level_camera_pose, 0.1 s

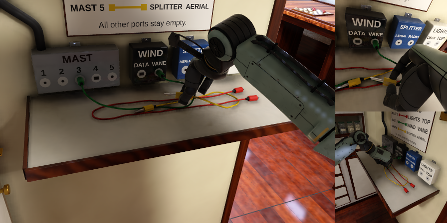R 63 367 671, -33 94 7, 23 1 97, 2, tips 20 40 128, 25 68 131, 8 54 75, -14 51 67. Camera 415, 3 52 85, 100 -6 0
R516592418467594507523501597002t500500500i500500500m500500500r500500500

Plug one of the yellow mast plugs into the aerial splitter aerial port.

R518591421468594512538501592000t504518492i503483490
